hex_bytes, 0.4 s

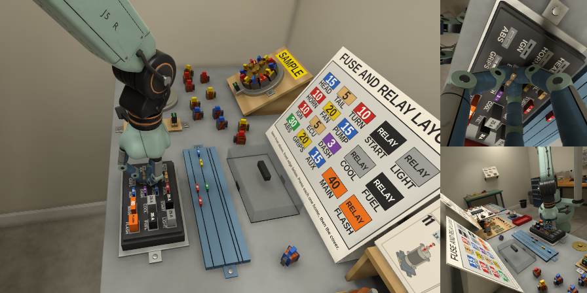R -118 468 413, -8 100 -1, 97 8 22, 0, tips 0 -9 145, 5 4 143, -4 4 144. Base. Camera 520, 6 66 75, 100 -9 0

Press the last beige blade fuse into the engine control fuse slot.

8057EE766800800800FFF800604971A1F93CA315D8945A3F800800800
